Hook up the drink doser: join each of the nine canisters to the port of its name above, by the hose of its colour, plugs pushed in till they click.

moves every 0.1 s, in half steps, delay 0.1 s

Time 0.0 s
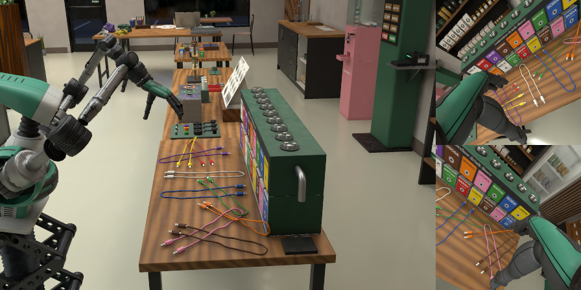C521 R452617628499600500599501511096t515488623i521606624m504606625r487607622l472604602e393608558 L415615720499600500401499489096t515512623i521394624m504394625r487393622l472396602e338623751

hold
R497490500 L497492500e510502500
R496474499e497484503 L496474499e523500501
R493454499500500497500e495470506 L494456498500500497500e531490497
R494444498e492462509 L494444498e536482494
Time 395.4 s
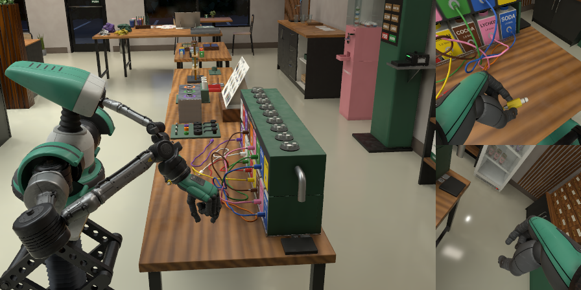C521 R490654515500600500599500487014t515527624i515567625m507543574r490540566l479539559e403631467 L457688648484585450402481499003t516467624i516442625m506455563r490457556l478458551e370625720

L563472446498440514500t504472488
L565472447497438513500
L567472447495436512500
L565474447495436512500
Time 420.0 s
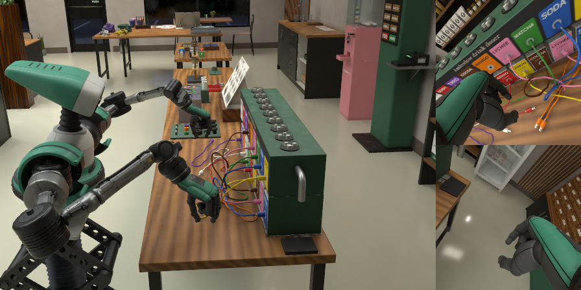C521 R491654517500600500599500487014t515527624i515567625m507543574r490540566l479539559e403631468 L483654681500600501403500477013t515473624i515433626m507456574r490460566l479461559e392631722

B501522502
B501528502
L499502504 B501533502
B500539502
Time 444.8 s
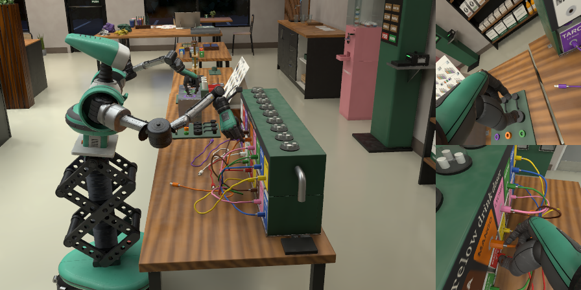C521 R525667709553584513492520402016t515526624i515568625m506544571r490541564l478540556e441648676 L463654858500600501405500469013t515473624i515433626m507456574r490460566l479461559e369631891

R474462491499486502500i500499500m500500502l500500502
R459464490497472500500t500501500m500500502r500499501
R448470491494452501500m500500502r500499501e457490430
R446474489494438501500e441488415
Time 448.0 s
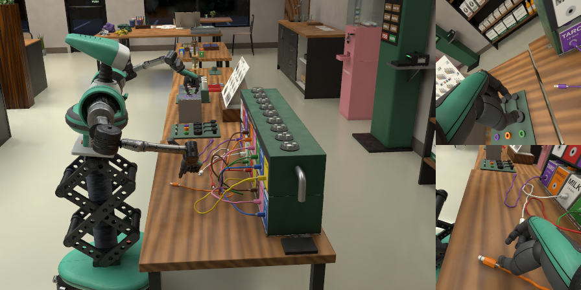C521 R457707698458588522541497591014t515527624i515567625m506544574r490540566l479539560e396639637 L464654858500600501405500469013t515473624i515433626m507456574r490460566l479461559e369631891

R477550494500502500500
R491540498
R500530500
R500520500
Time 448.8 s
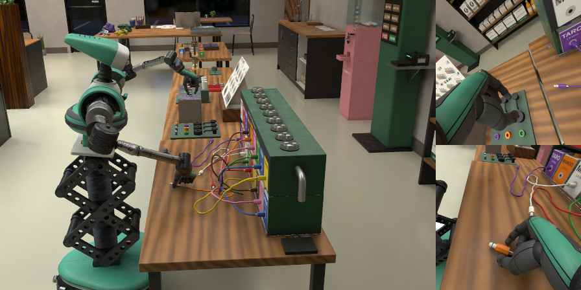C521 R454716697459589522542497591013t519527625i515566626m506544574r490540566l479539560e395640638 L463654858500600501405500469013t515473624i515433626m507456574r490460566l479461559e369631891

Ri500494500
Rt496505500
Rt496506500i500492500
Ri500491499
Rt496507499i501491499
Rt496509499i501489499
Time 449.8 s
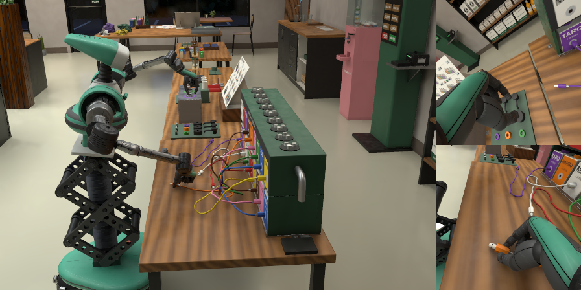C521 R454716697459589522542497590006t519531625i516559627m506544574r490540566l479539559e395640638 L463654858500600501405500469013t515473624i515433626m507456574r490460566l479461559e369631891

Rt500533486i506468483l501500497
Rm500500497r500500497l501500497
Rt500531486m500500497r500500497
Rm500500497l500500498
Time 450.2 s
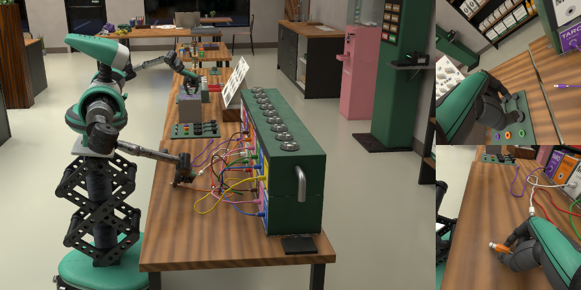C521 R453716697459588522542497591004t519532625i516557626m506544570r490540562l479539556e395640638 L463654858500600501405500469013t515473624i515433626m507456574r490460566l479461559e369631891

Rm500500497r500500497l500500498
hold
Rm500500497r500501497l500501498
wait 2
R492496506m500500497r500501498l500501499
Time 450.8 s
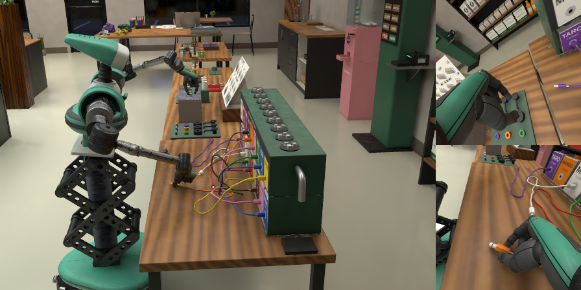C521 R453716698459588523542496591004t519532624i516557626m506544566r490541558l479540552e395640638 L463654858500600501405500469013t515473624i515433626m507456574r490460566l479461559e369631891

R484474516
R469460544
R455456569t499524491i505475489m500501499r499501499l500501499
R447466592t498516495i503483494m500501499
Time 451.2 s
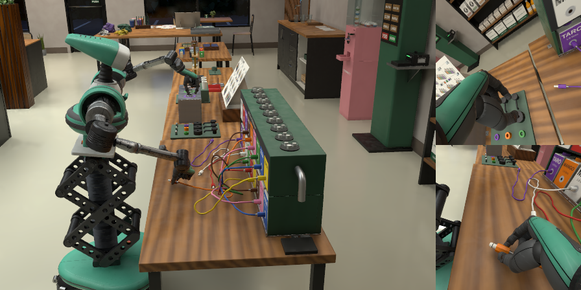C521 R449711703459588522542497591004t519532624i516557626m506544563r490542556l478541552e393635637 L464654858500600501405500469013t515473624i515433626m507456574r490460566l479461559e369631891

R451472597t498515495i503484494r499501499
R458476603r500501499
R467474605
R480472608e539540512
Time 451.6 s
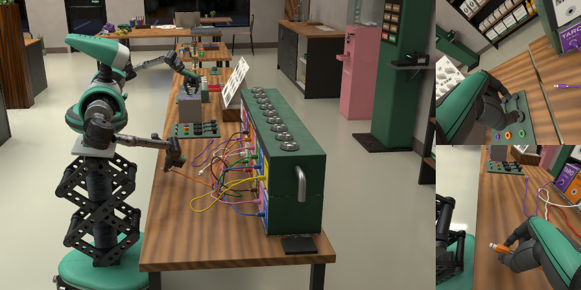C521 R440705723459588522542497591005t517532624i516558626m506545562r490543556l478542551e394638637 L463654858500600501405500469013t515473624i515433626m507456574r490460566l479461559e369631891

R493470609t501515496e555554522
R512468608
R523468604502504501500
R538466599499516502500t502516495
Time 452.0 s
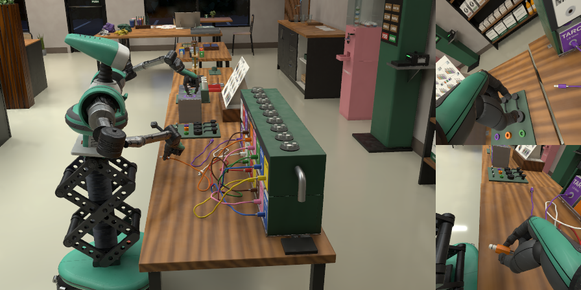C521 R440699745459588522542497591005t517531625i516557626m506545562r490543555l478542551e408650643 L463654858500600501405500469013t515473624i515433626m507456574r490460566l479461559e369631891

R545468590495530503500t502520493i503481492
R550474575493546505500t502523492i503478491
R548480561492556506500t502525491i504475489
R549486548491562508500t503528489i503472487
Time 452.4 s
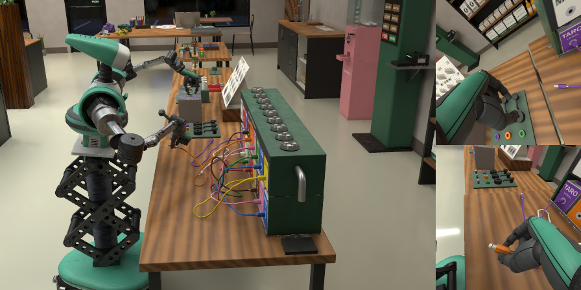C521 R449694762462588527561502579005t517532625i520557626m506545562r490543555l478542551e420656653 L464654858500600501405500469013t515473624i515433626m507456574r490460566l479461559e369631891

R548490540492564509500t504531487i502469484
R547496531494564511500t504532486i505469483
R545498527494562511500t504532486i506469484
R546502523495562512500e533512545
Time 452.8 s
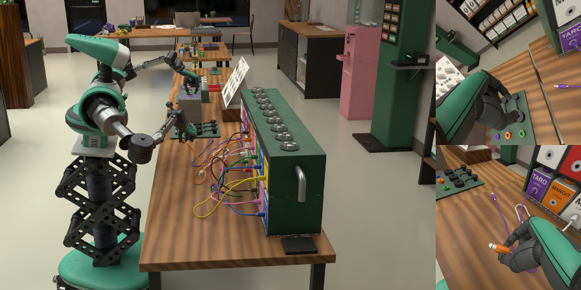C521 R460692771470588538590513541004t518532625i516557626m506545562r490543555l478542551e427660661 L463654858500600501405500469013t515473624i515433626m507456574r490460566l479461559e369631891

R547502521497562513500
R546506517498562514500t502529488i505472486
R544508516498562514500t502530487i506471485
R544510513500562513500t502532486i506470484
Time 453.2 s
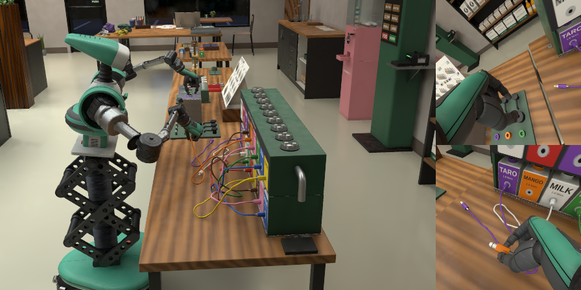C521 R470693775481586547598522500004t519532625i516557626m506545562r490543555l478542551e433663671 L463654858500600501405500469013t515473624i515433626m507456574r490460566l479461559e369631891

R545510511503560513500t502529488i505472486
R545512509504560514500t502530487i506471485e520512551
R545512509504560514500t502529488i506472486e519510552
R546514507505562512500t502526490i505475489e516510552
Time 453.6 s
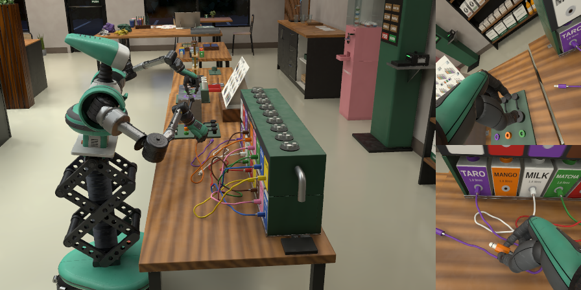C521 R478695777492584554589530466004t519532625i516557626m506545562r490543555l478542551e437666681 L463654858500600501405500469013t515473624i515433626m507456574r490460566l479461559e369631891

R546514507508562509500t501523491i504478490
R547516506508560509500t501520493i504481492
R546516504509560508500t500517494i503483493
R546518504511560509500t500515495i500483493
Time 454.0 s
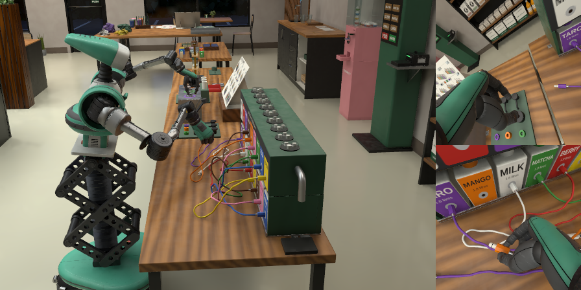C521 R489698779510581557565538434005t519532624i520558626m506545562r490543555l478542551e439669692 L463654858500600501405500469013t515473624i515433626m507456574r490460566l479461559e369631891

R547518506512562507500t502515496i498482493e506508552
R550518505513562506500i502483494
R551518504513560503500t503516495i503484494
R554522503512556502500t503518494i503483493
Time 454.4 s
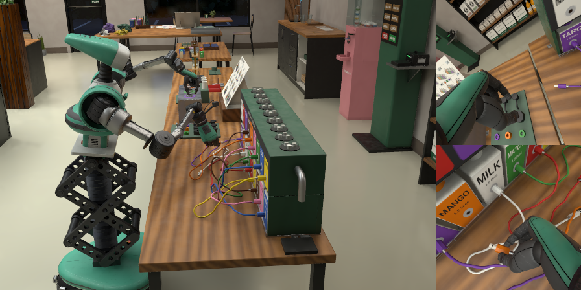C521 R500702779531577555530547417005t518532625i516558626m506545562r490543555l478542551e440671702 L463654858500600501405500469013t515473624i515433626m507456574r490460566l479461559e369631891

R560522503510550500500t503521493i504480492
R561522504507532501500t502523491i504476490
R557522503t502526490i504473488
R537514502t503529488i502470484
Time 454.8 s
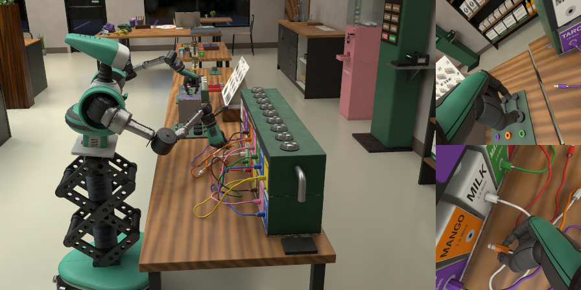C521 R512706780545575549505552415005t518532625i519558626m506545562r490543555l478542551e441669712 L463654858500600501405500469013t515473624i515433626m507456574r490460566l479461559e369631891

R516502500t504531486i504467482
Rt504528488i505471485
R500498500t503520493i504480492
Rt502515495i502485494
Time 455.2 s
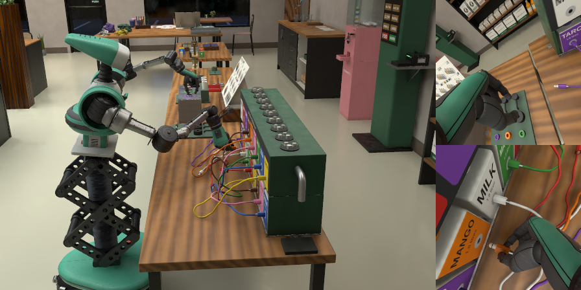C521 R516707780545575549505553415004t520532625i518558626m506545562r490543555l478542551e441669713 L463654858500600501405500469013t515473624i515433626m507456574r490460566l479461559e369631891

Ri501483493
Ri497482492
Ri502483494
R498498499500502500500
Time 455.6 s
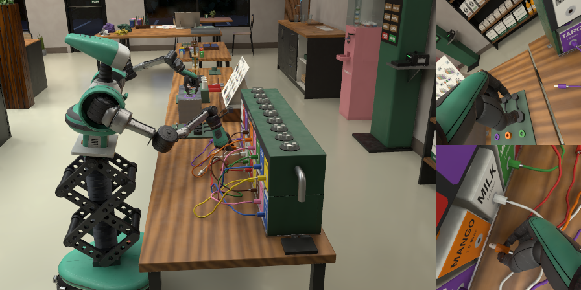C521 R516708780545575549505552415005t520532624i516558626m506545562r490543555l478542551e441669713 L463654858500600501405500469013t515473624i515433626m507456574r490460566l479461559e369631891

hold
hold
R507494501
R516488500
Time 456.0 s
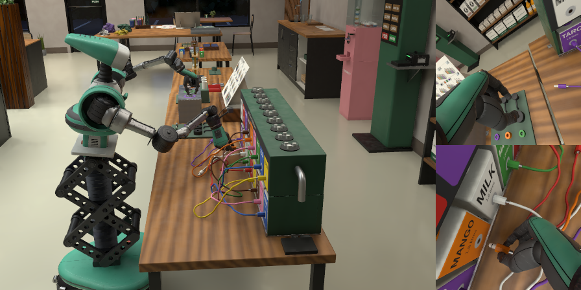C521 R516707780545575548504552415005t520532624i516558626m506545562r490543555l478542551e441669714 L463654858500600501405500469013t515473624i515433626m507456574r490460566l479461559e369631891

R522486502
R520492501
R517494501e508484506
R514498499
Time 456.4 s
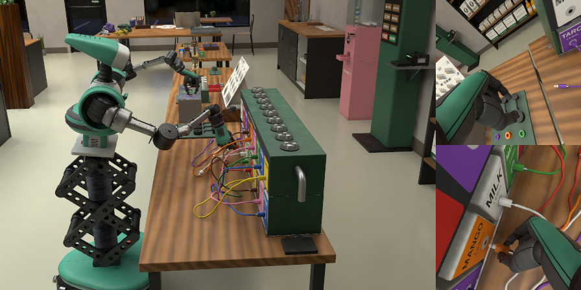C521 R520706780545575549504552415005t520532624i516558626m506545562r490543555l478542551e443666716 L463654858500600501405500469013t515473624i515433626m507456574r490460566l479461559e369631891

R511498499
R510500500
hold
hold
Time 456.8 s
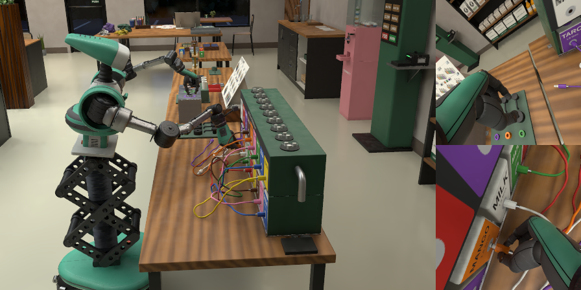C521 R522705780545575548504552415005t519532624i516558626m506545562r490543555l478542551e443664717 L463654858500600501405500469013t515473624i515433626m507456574r490460566l479461559e369631891

Rt502516495i502481493
Rt502514496i502483494
hold
R503500500500498497500t502516495i503482493
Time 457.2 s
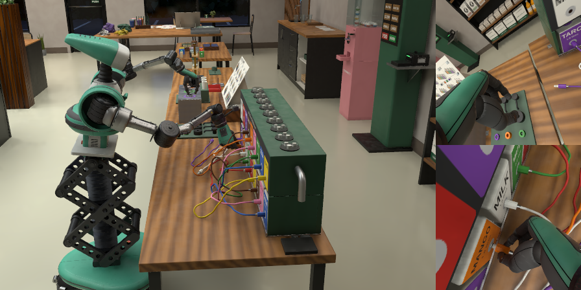C521 R522705780545575549505552415005t519532625i516558626m506545562r490543555l478542551e443665717 L463654858500600501405500469013t515473624i515433626m507456574r490460566l479461559e369631891

R506500499501494496500
R511500499t502518494i504481492
R513500500500500500500t502522492i504477490
R514498502499508502500t503526490i505474488
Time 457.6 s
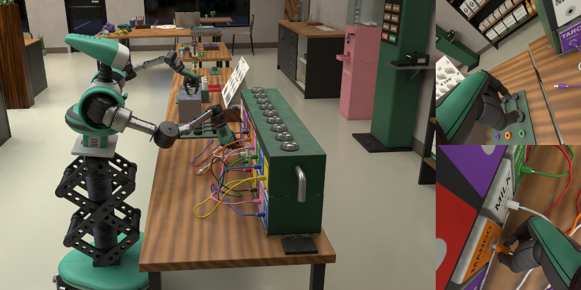C521 R523706780545574550507553415005t519532624i518558626m506545562r490543555l478542551e443665716 L463654858500600501405500469013t515473624i515433626m507456574r490460566l479461559e369631891

R516496503499510504500t504528488i504470484
R513496503499510504500t504531486i505467482
R510496500500506503500t506535484i508465481
R511496499
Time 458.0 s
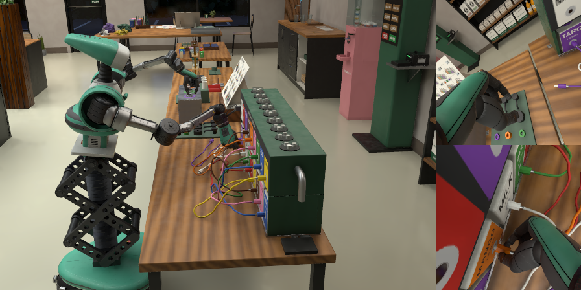C521 R524705780546576547501552415004t518533624i516557626m506545562r490543555l478542551e444662720 L463654858500600501405500469013t515473624i515433626m507456574r490460566l479461559e369631891

Rt506534484
hold
hold
R504500501t504521492i504478490
R500500500t501504499i501496499
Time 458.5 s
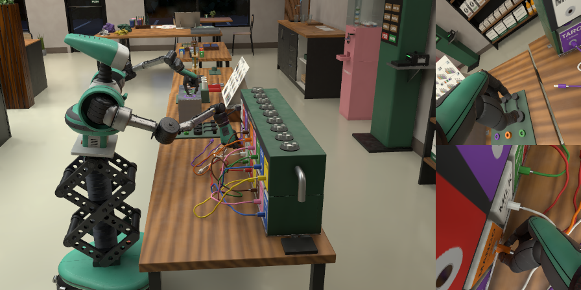C521 R525705780546576547501552415004t517533624i516558626m506545562r490543555l478542551e444662720 L463654858500600501405500469013t515473624i515433626m507456574r490460566l479461559e369631891

R499500502500506497500t500499500i500501500
R500500503499512494500t499498500i499501500
R496500505499514494500t500498500i499501500
R490502502499514494500t500497500i499501499
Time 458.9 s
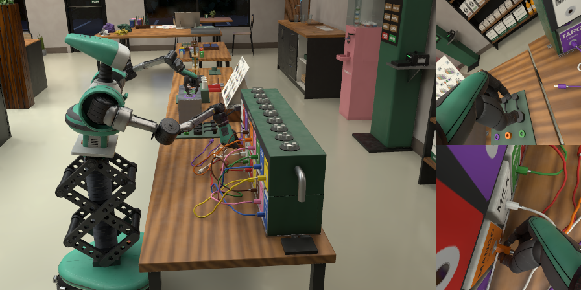C521 R524705781550575544497552415007t517531624i516561627m506545562r490543555l478542551e443663721 L464654858500600501405500469013t515473624i515433626m507456574r490460566l479461559e369631891

R476502501t499495500i498505499m500499503r500498502l500499502
R467502499t498497500i499505498m500500504r500499504l500499503
R476502498t498500500m500499508r500498507l501498506
Ri500501500m500499504l501499504
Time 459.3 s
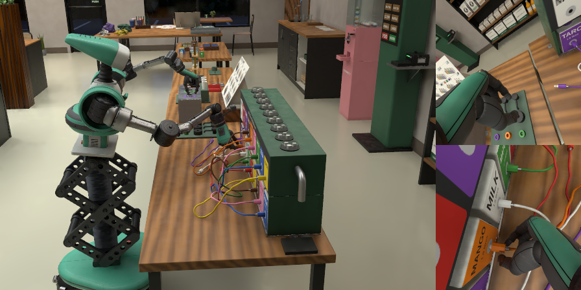C521 R519706781554574541494552415013t516527624i515566625m507545566r490541559l478541554e442666719 L463654858500600501405500469013t515473624i515433626m507456574r490460566l479461559e369631891

Ri500499501m500500503
Rt499503500i500499501m500500506r500500504l500499504
Rt500505500i501495500r500500504
Ri501493500
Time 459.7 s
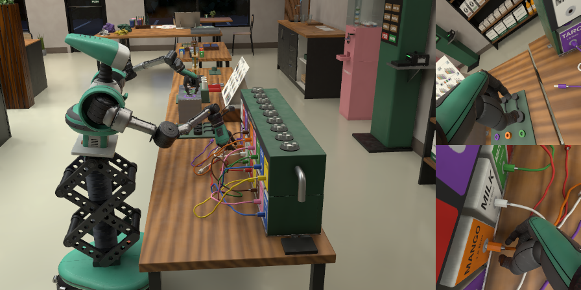C521 R519706781553574541494552415010t515530624i515566626m507544572r490540564l478539558e442666719 L463654858500600501405500469013t515473624i515433626m507456574r490460566l479461559e369631891

Rt500504500
Rt500504500i501494500
Rt500504500i501494500
Rt500504500i501494500
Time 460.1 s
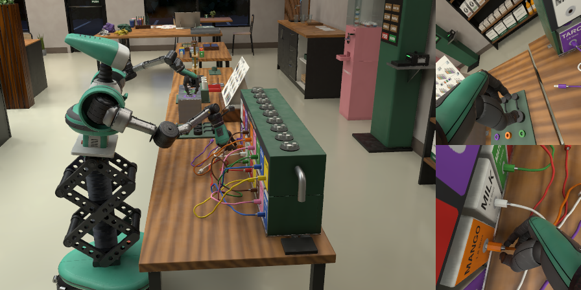C521 R519706781553574541494552415002t515535624i516559626m507544575r490540566l478539560e442666719 L463654858500600501405500469013t515473624i515433626m507456574r490460566l479461559e369631891

Rt500504500i500499499
Rt500504500
Rt500502500i500498499
Rt501509496i502486496m500500498r500500499l501500499
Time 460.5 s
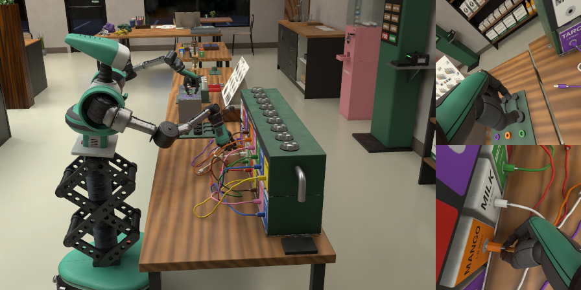C521 R519706781553574541494552415000t515539625i516558626m507544575r490540566l478539560e442666719 L463654858500600501405500469013t515473624i515433626m507456574r490460566l479461559e369631891

Rt502517493i504477492m500500497r500500497l501500497
R501498498t503524489i505471487
R503498500m500500497r500500497
R506498499m500500497r500500497l501501497
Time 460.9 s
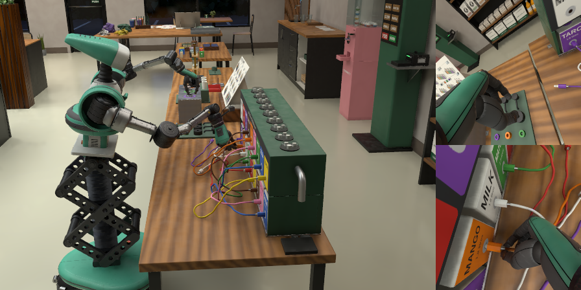C521 R519706781553574541494552415000t515539624i516553625m507544572r490540564l479539557e442666719 L463654858500600501405500469013t515473624i515433626m507456574r490460566l479461559e369631891

R508496499m500500497
R511494499m500500497r500500497
R519490503m500500497r500500497l500500498
R523488506
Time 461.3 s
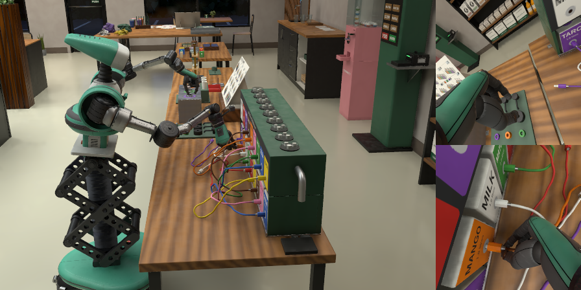C521 R520706781553574541494552415000t514540624i516553625m507544568r490540560l479540555e442665720 L463654858500600501405500469013t515473624i515433626m507456574r490460566l479461559e369631891

R528488507m500500497r500501497l500500498
R530490507
R532492506
R533494504m500501498r500501498l500501499
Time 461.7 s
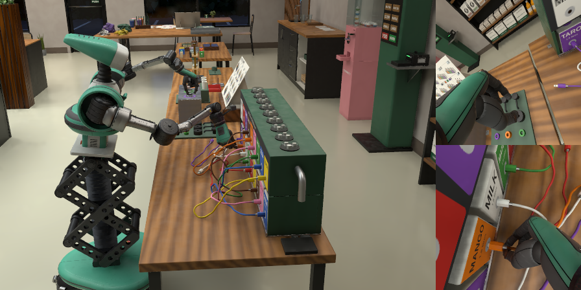C521 R521705781552575541493551414000t512543622i516556626m507544565r490541558l479540552e442664723 L462653858500600501405500469013t515473624i515433626m507456574r490460566l479461559e369631891

R534494500
R535494498
R534490497m500500499r499501499l500501499
R533488498
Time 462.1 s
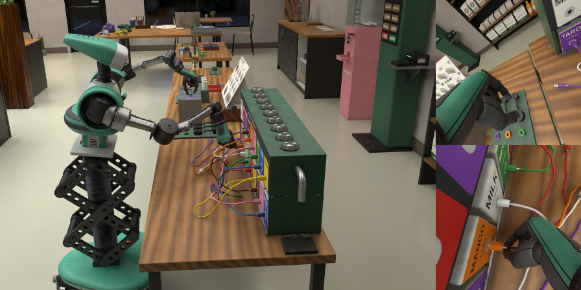C521 R521705781552575541493551414000t512544622i516556626m507545563r490542556l478541552e443664723 L462653858500600501405500469013t515473624i515433626m507456574r490460566l479461559e369631891

R533486501
R533486504
R534488502
R533492501
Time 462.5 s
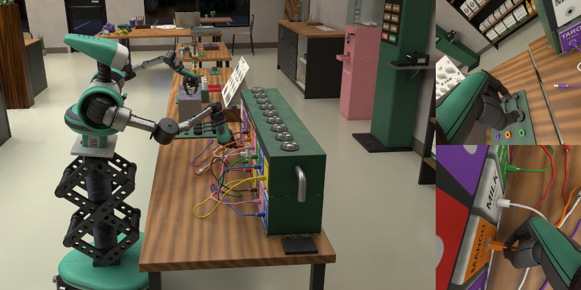C521 R521705781551576541492551414000t511544622i516557626m507545563r490543556l478542551e443663723 L462653858500600501405500469013t515473624i515433626m507456574r490460566l479461559e369631891

hold
hold
R517496501501500496500
R503498500501500498500t505511495i504479491m500500502r500500502l500499501e502498491
R501500498t504496500i501495497m500499503r500498506l501499503e503498490
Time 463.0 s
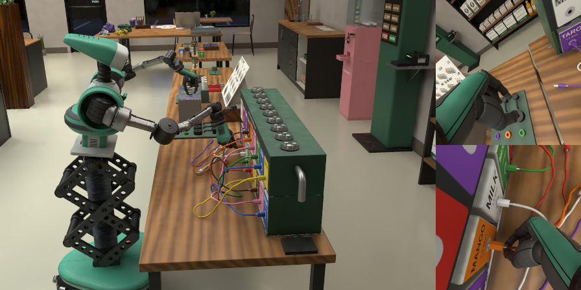C521 R521705781552575541492551415000t512544622i516556626m507545563r490543556l478542551e443664722 L463654858500600501405500469013t515473624i515433626m507456574r490460566l479461559e369631891

R504500495500500497500t503487502i499507499m500499509l501498507
R502498494499500494500t503486502i499510500r500498508l501499505
R501500493501498496500t503486502i499511500r500500507
R497506495t501493501i499508500m499499503l500500502
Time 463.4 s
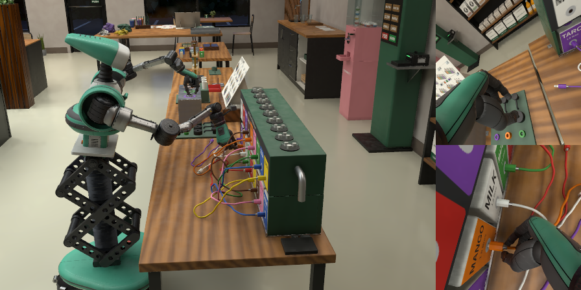C521 R521705781553574541493552415009t515530624i515564625m507544572r490540565l479540557e443664720 L463654858500600501405500469013t515473624i515433626m507456574r490460566l479461559e369631891

R493508496501500498500t500498500i500502500m499500502r500500502
R493504499t499501500i500499500l500500502
Rt499502500m500500501r500500499
Ri500498500
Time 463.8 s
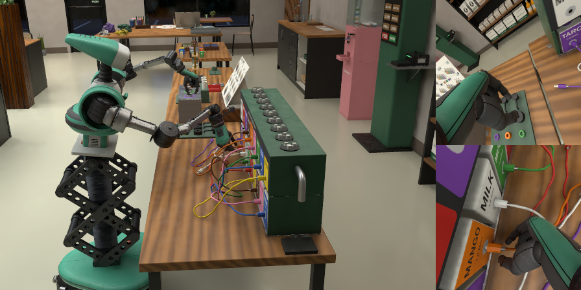C521 R520706780554574541494552415012t515528625i515566625m506544574r490540567l478540559e442666719 L463654858500600501405500469013t515473624i515433626m507456574r490460566l479461559e369631891

Rt500503500i500498500l501499501
R500500500t500506500i500496500
Ri500495500
Rt500505500i500495500
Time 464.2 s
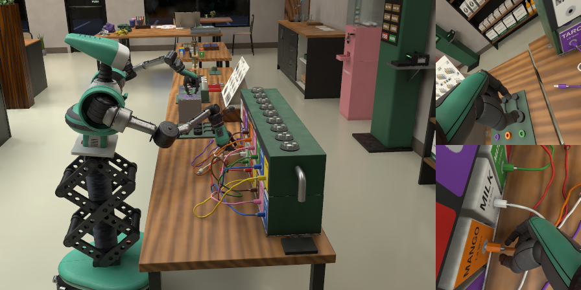C521 R520706780554574541494552415005t515533625i515563625m506543574r490540566l479539560e442666719 L463654858500600501405500469013t515473624i515433626m507456574r490460566l479461559e369631891

Rt500505500i500495500
Rt500505500i501495500
Rt500505500i501495500
Rt500506500i501495500
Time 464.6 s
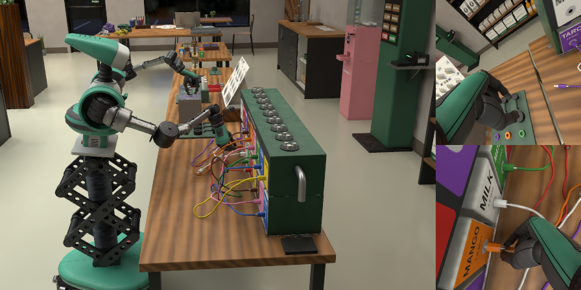C521 R519706780553574541494552415000t515538625i516557626m506543574r490540566l479539560e442666719 L463654858500600501405500469013t515473624i515433626m507456574r490460566l479461559e369631891

Rt500504500i500497500
Rt501510497i501490497m500500499r500500499l500500499
Rt502516494i503484494m500500497r500500497l500500497
Rt502518493i503482493l501500497
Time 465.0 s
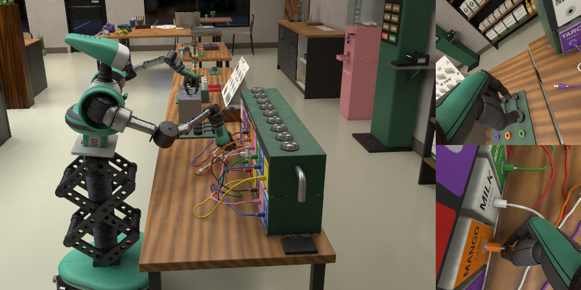C521 R519706780553574541494552415000t515540625i516556626m506543573r490540565l479539559e442666719 L463654858500600501405500469013t515473624i515433626m507456574r490460566l479461559e369631891

Rt502518493m500500497r500500497
R503498500i503482493m500500497r500500497l501501497
R504498501t502518493m500500497
R507494501t502518493m500500497r500500497
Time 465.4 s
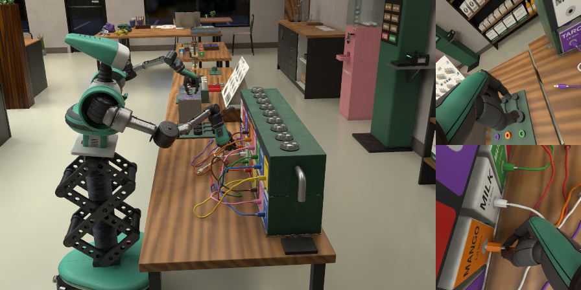C521 R519707780553574541493552415000t515542624i522554626m506543569r490540561l479540555e442666719 L463654858500600501405500469013t515473624i515433626m507456574r490460566l479461559e369631891

R513488500t503520492i499480491m500500497r500500497l500500498
R522484505t503522491i498478490m500500497l500500498
R529482509t504524489i500475488m500500497r500501497l500500498
R528486507t507524489i505474487m500500497l500501498
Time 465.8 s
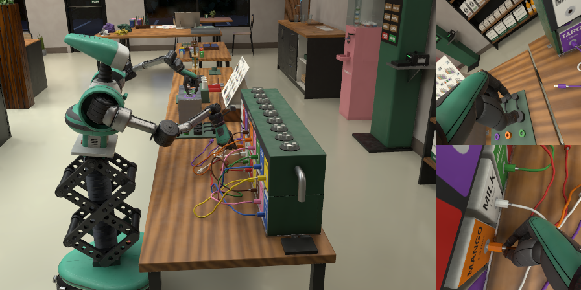C521 R521705781552575541493552415000t510546623i516556626m506544565r490540558l479540553e443664721 L463654858500600501405500469013t515473624i515433626m507456574r490460566l479461559e369631891

R532488506t508522490m500501498r500501498
R533490504m500501498r500501498
R534492502l500501499
R534494500
